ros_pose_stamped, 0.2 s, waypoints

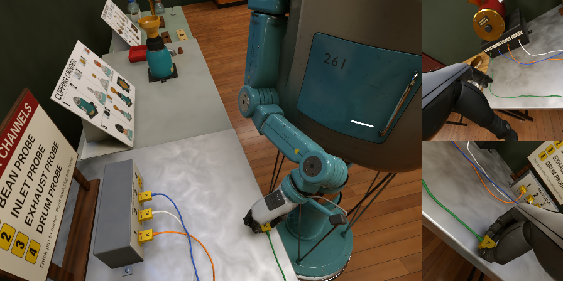R 353 -21 16, -4 -6 -100, 83 -56 0, 22, tips 15 25 125, 21 62 126, 4 63 126. L 428 221 245, 0 0 -100, -100 0 0, 96, tips 15 12 123, 21 -106 124, 4 -106 125. Base. Camera 595 96 600, -46 -53 -72, -69 72 -9
right_pose: {position: {x: 0.3531, y: -0.0210, z: 0.0160}, orientation: {x: 0.883, y: 0.469, z: -0.030, w: 0.019}}
right_gripper: {position: 0.0221}
right_thumb: {thumb_x: 0.0153, thumb_y: 0.0254, thumb_z: 0.1251}
right_index: {index_x: 0.0215, index_y: 0.0625, index_z: 0.1262}
right_middle: {middle_x: 0.0041, middle_y: 0.0626, middle_z: 0.1258}
left_pose: {position: {x: 0.4279, y: 0.2213, z: 0.2452}, orientation: {x: 0.707, y: -0.707, z: 0.000, w: 0.000}}
left_gripper: {position: 0.0960}
left_thumb: {thumb_x: 0.0152, thumb_y: 0.0120, thumb_z: 0.1231}
left_index: {index_x: 0.0212, index_y: -0.1057, index_z: 0.1242}
left_middle: {middle_x: 0.0041, middle_y: -0.1062, middle_z: 0.1253}
base: {forward: 0.0000, left: 0.0000, turn_left: 0.000}

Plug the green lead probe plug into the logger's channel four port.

right_pose: {position: {x: 0.3572, y: -0.0386, z: 0.0425}, orientation: {x: 0.886, y: 0.462, z: -0.033, w: 0.017}}
right_gripper: {position: 0.0053}
right_thumb: {thumb_x: 0.0181, thumb_y: 0.0575, thumb_z: 0.1126}
right_index: {index_x: 0.0202, index_y: 0.0417, index_z: 0.1179}
right_middle: {middle_x: 0.0041, middle_y: 0.0540, middle_z: 0.1214}
left_pose: {position: {x: 0.4287, y: 0.2214, z: 0.2454}, orientation: {x: 0.707, y: -0.707, z: 0.000, w: 0.000}}
base: {forward: -0.0001, left: 0.0004, turn_left: 0.000}
